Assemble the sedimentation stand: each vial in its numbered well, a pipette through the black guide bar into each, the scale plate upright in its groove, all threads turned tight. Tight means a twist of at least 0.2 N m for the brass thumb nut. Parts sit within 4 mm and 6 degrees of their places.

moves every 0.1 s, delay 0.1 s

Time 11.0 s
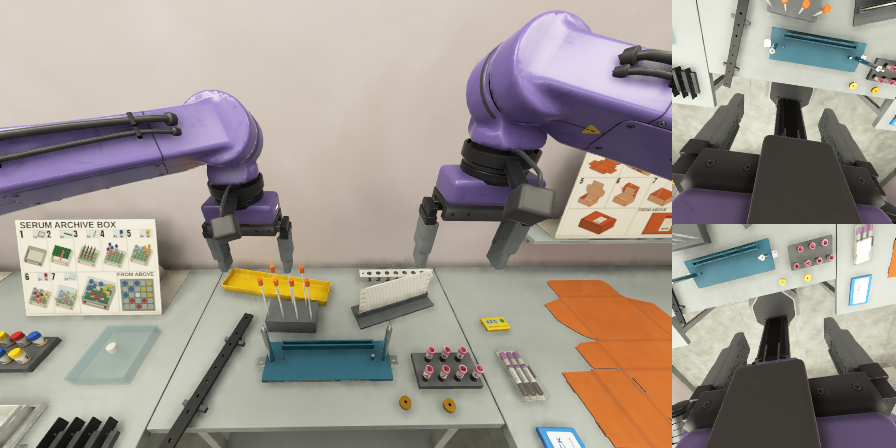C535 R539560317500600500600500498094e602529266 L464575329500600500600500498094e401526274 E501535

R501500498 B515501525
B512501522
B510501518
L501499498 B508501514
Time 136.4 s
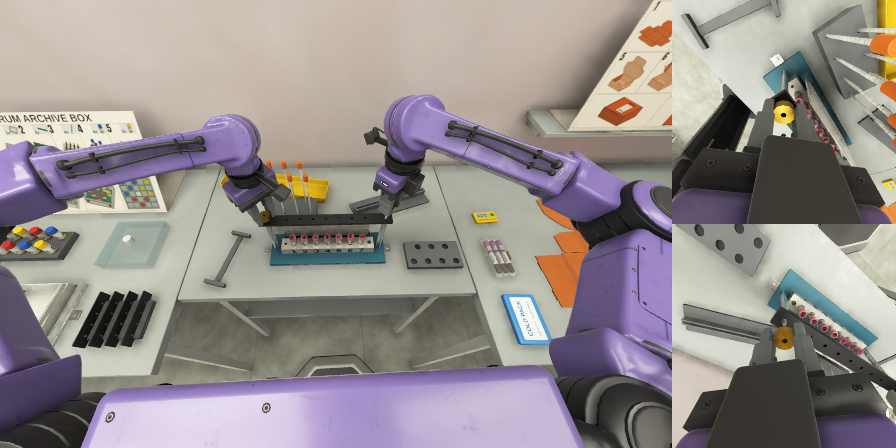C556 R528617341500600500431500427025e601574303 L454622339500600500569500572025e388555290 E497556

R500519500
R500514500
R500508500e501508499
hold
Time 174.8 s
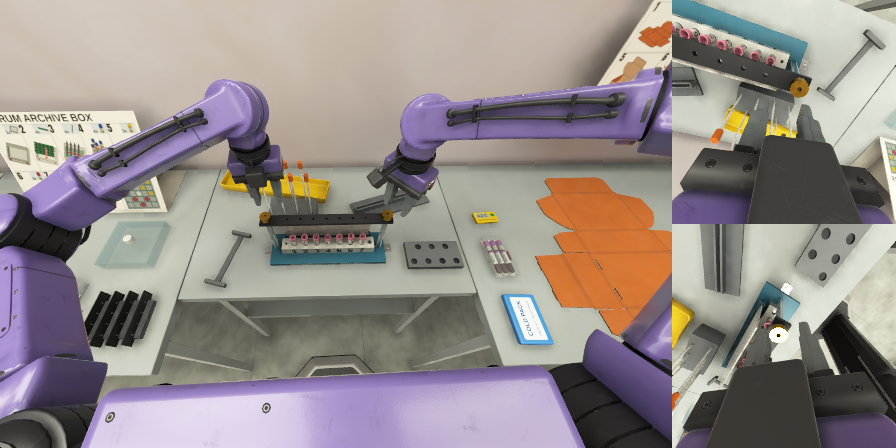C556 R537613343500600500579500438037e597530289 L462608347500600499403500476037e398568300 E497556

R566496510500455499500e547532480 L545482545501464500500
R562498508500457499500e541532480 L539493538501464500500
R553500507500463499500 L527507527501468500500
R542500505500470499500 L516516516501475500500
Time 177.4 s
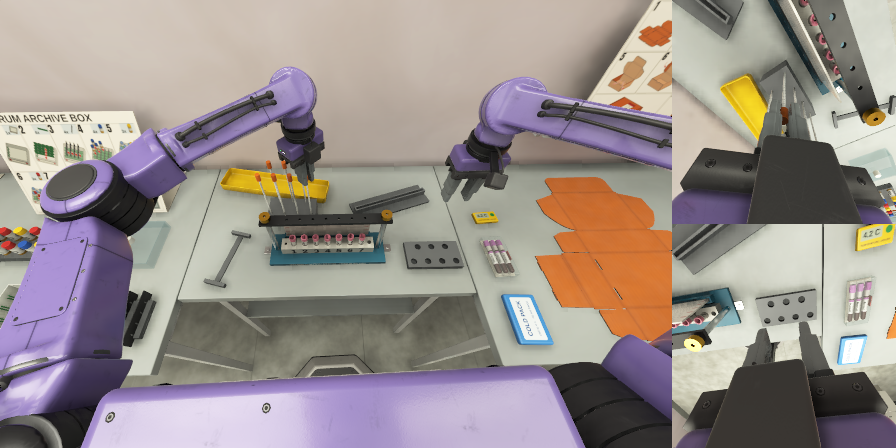C556 R566611347500600500600500505037e615544280 L478615364500600500431500427011e416568308 E497556

L500469500
L501455499500499500500
L507445495500491500500e510467497
L516440489500483500500e515462496
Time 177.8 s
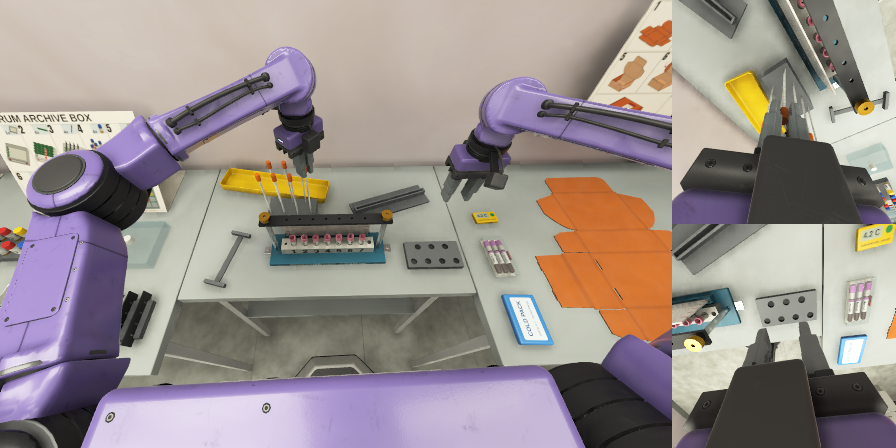C556 R566611347500600500600500505037e615544280 L478604364500600500433500426011e417561307 E497556

L529442481500478500500e522460495
L539446475500476500500e527459493
L547451470500476500500e532460491
L552454467500475500500e536461489
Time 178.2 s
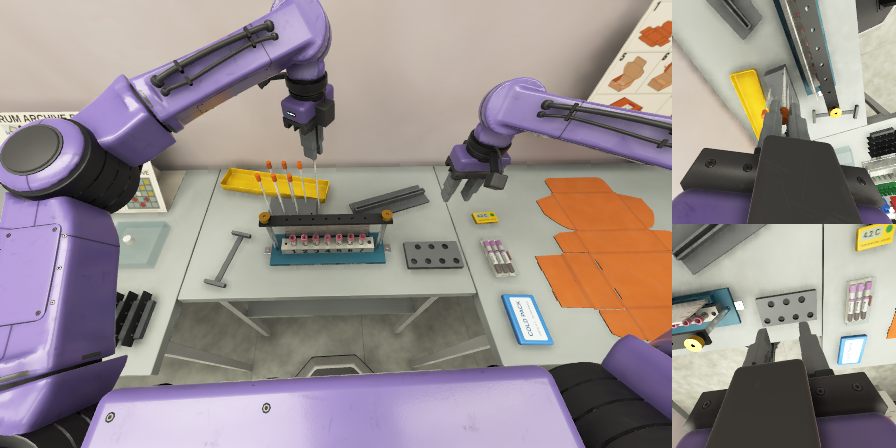C556 R566611347500600500600500505037e615544280 L488587357500600500452500412011e424549306 E497556

L554457466500475500500
L554460466500475500500
L550467468500476500500
L545475472500477500500
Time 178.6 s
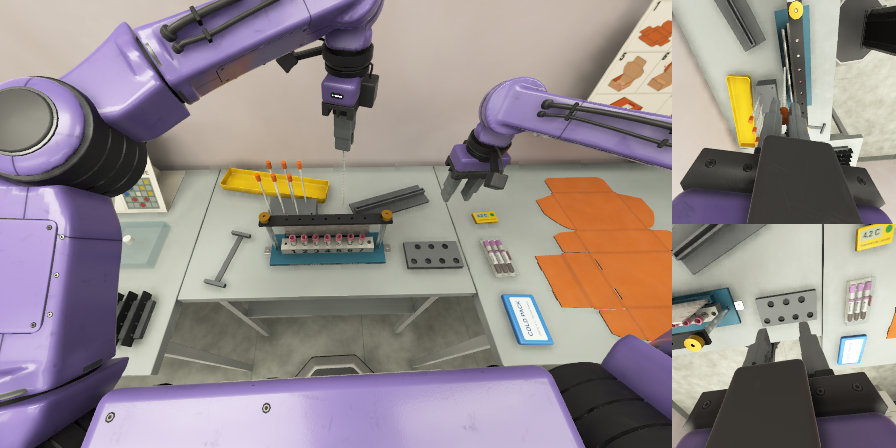C556 R566611347500600500600500505037e615544280 L505574347500600500477500403011e437537301 E497556

L535491478500478500500
L525504485500479500500e517494494
L514513491500484499500
L506514496
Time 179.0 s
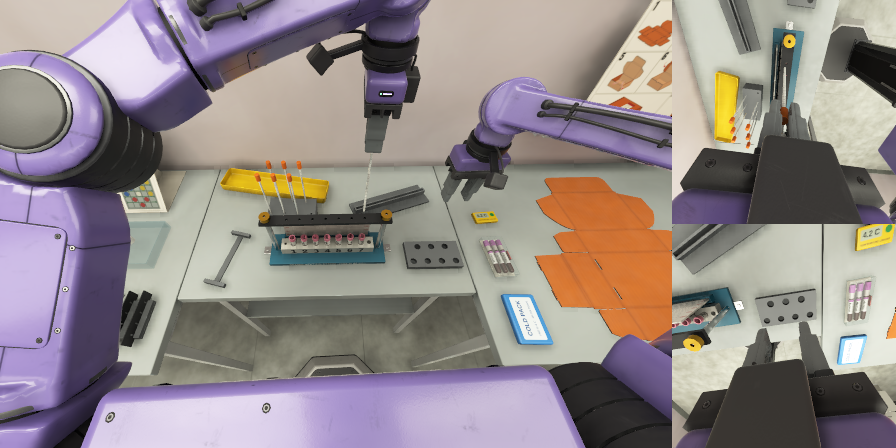C556 R566612347500600500600500505037e614544280 L514573341500600500499500400011e444534299 E497556

L502510499
L500506499500499500500
L500502499
hold
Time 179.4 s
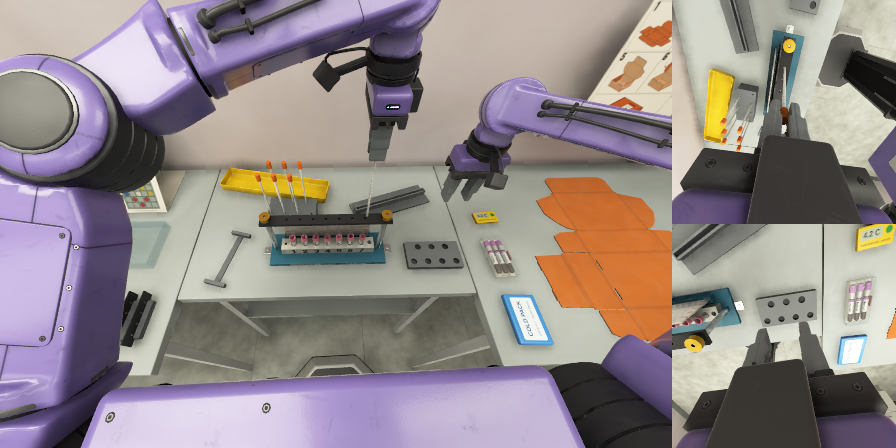C556 R566611347500600500600500505037e615544280 L515576341500600500503500400011e443534299 E497556

hold
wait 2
L498500501
L497501501
L496503501
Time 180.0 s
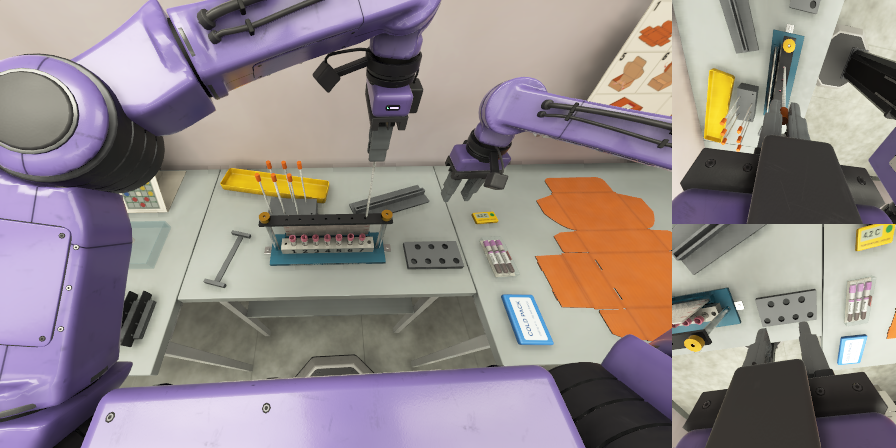C556 R566612347500600500600500505037e615544280 L514576341500600500503500400011e443534299 E497556

L497504500
L498506500
L500506499
L500507499
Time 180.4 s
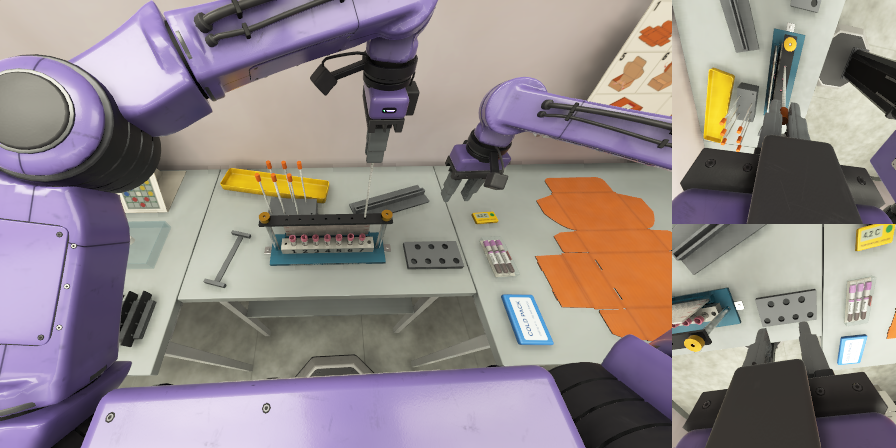C556 R566611347500600500600500505037e615544280 L514577341500600500503500400011e442535299 E497556

L500506500
L500505500
hold
hold
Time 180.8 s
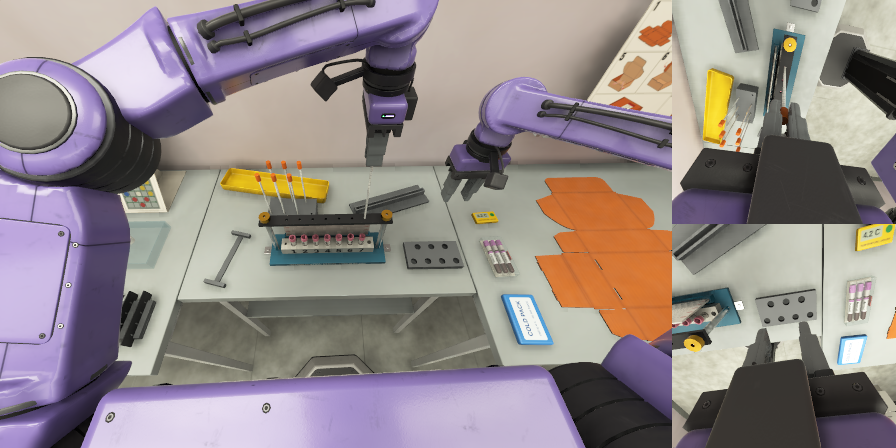C556 R566612347500600500600500505037e615544280 L514579341500600500503500400011e442535300 E497556

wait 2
L500505500
L500513500
L501527500500500501500e497512507
L502539499e497517510
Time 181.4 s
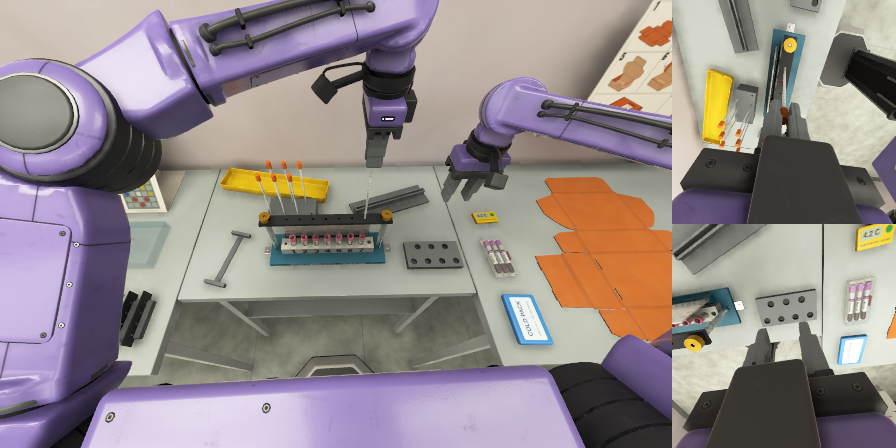C556 R566611347500600500600500505037e615544280 L514581341500600500502500400011e441536300 E497556

L502547499e497520512
L502550499500500501500e496521511
L501546500
L500541500
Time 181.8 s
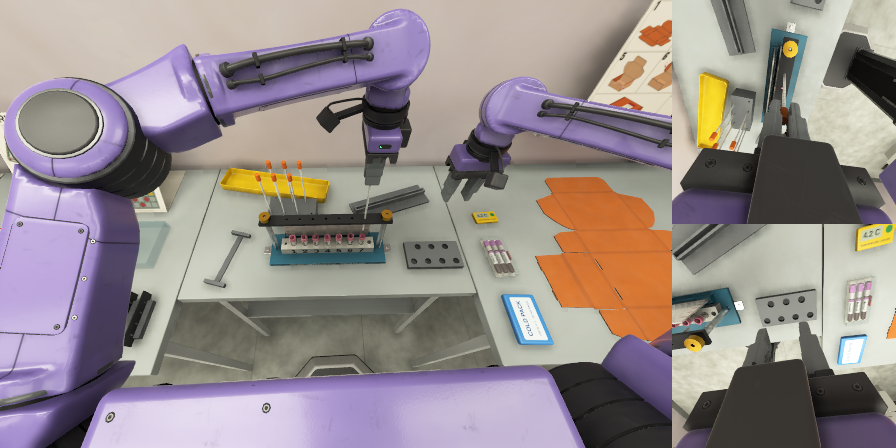C556 R566611347500600500600500505037e615544280 L515595341499600500503500400011e440543304 E497556

L500532500
L500525499
L500515499
L500509500
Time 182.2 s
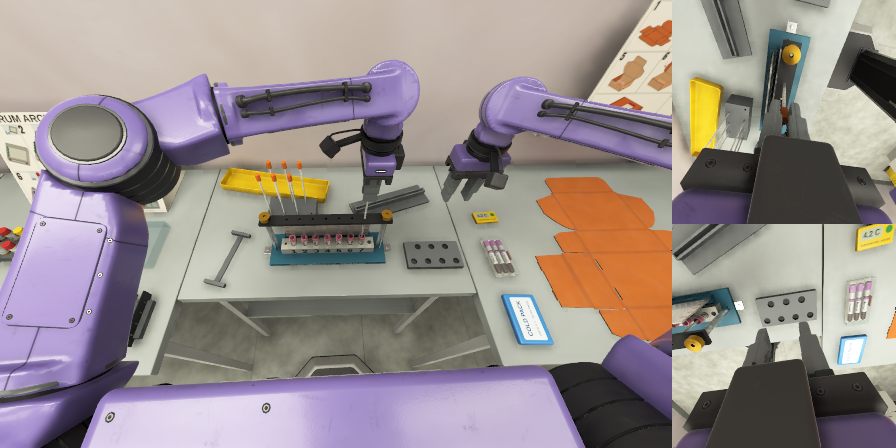C556 R566611347500600500600500505037e615544280 L515604341498600500503500400011e440546305 E497556

hold
hold
hold
hold
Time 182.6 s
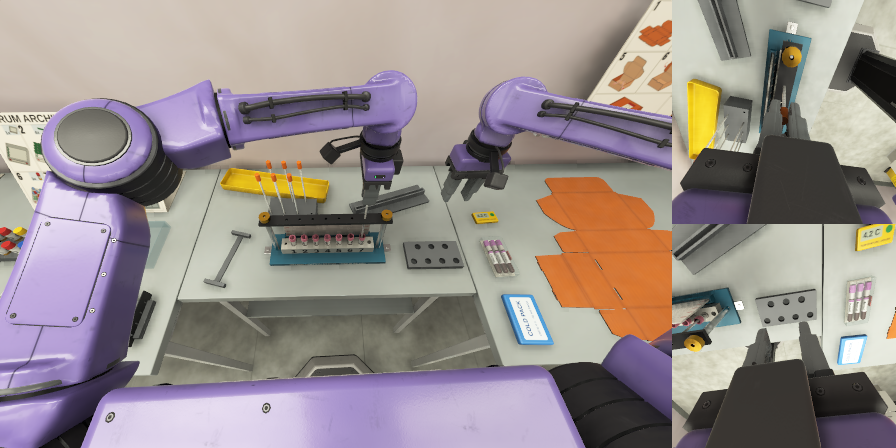C556 R566611347500600500600500505037e615544280 L515607341498600500503500400011e440546306 E497556

L500500499500500500509
hold
hold
hold
L500496500
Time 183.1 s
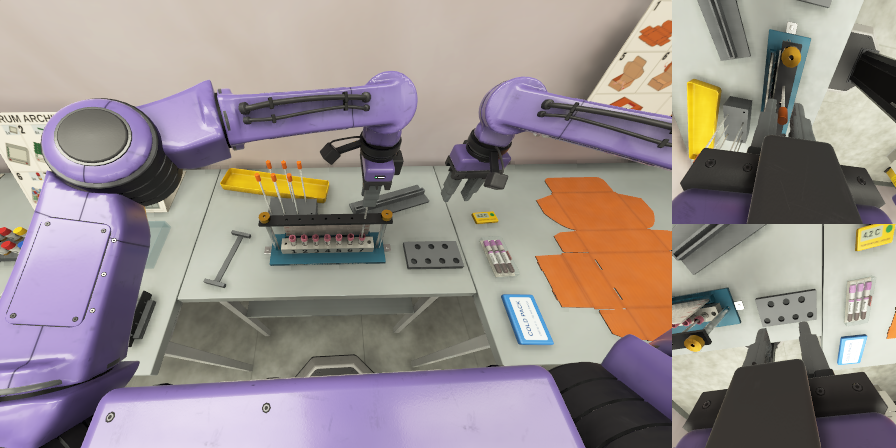C556 R566611347500600500600500505037e615544280 L515607341498600500503500400020e440546305 E497556

L500491500
L498481501
L495471503e497490496
L483467508e489490496
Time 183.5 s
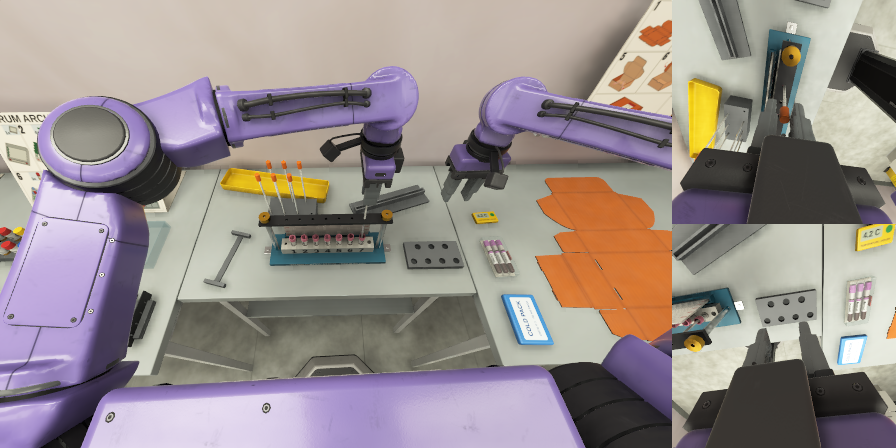C556 R566611347500600500600500505037e615544280 L515604341498600500503500400020e440544305 E497556

L468471516e477493497
L452482523500500499505e466498499
L441492529e458503499
L435500532e456507499
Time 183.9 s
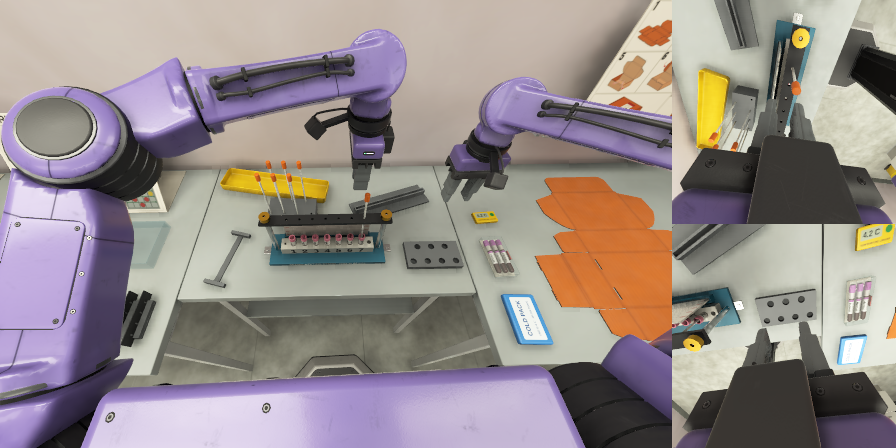C556 R566611347500600500600500505037e614544280 L505595346499600500503500400025e431543304 E497556

L433504533e458510499
L433508532e459513498
L434510532
L439515529500500500500
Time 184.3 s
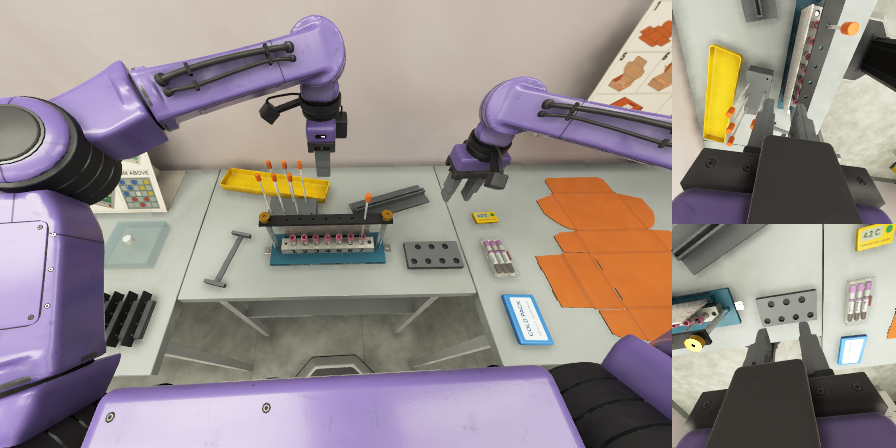C556 R566611347500600500600500505037e615544280 L485597356500600500502500400025e418547303 E497556

L448522525
L463526518
L478527511500500500500
L490522505e492513501
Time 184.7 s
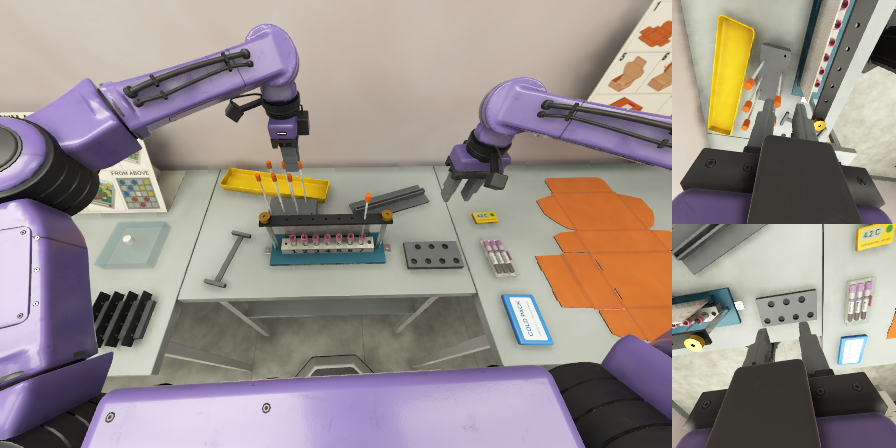C556 R566611347500600500600500505037e615544280 L470603363500600500502500400025e411551303 E497556

L496514501e495509501
L499507500e497505500
Le499504501
hold
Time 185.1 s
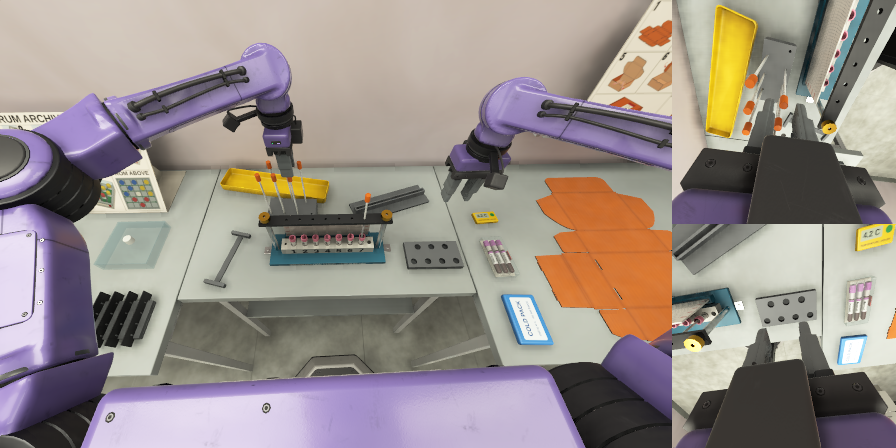C556 R566612347500600500600500505037e615544280 L468607364500600500502500400025e410553303 E497556

hold
hold
hold
L500506499
L500513498
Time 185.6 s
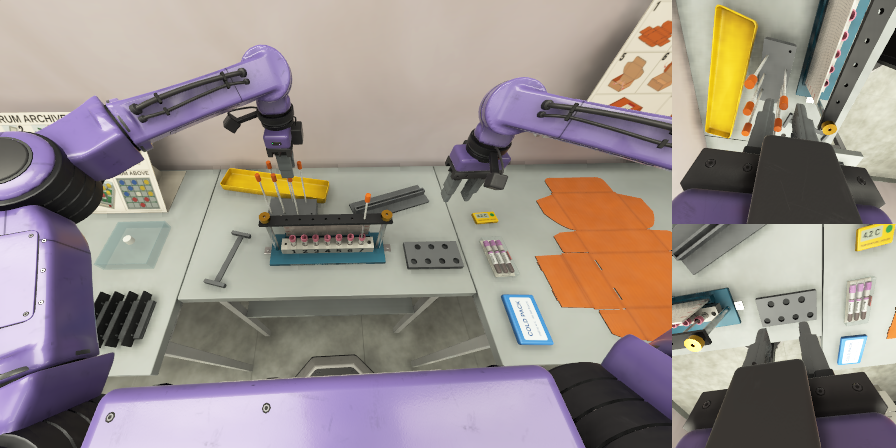C556 R566612347500600500600500505037e615544280 L468608364500600500503500400025e410554303 E497556

L499520497
L500523498
L500519499
L500513500
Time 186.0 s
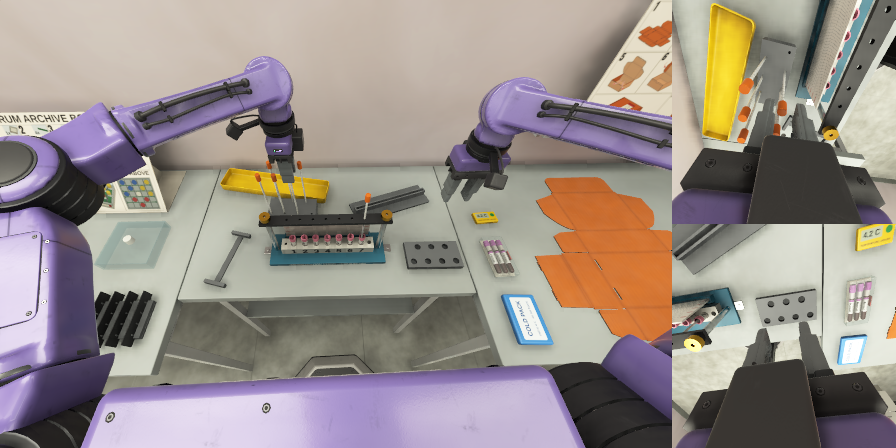C556 R566612347500600500600500505037e615544280 L468613363500600500502500400025e409557304 E497556

hold
hold
hold
L500500499500500500483
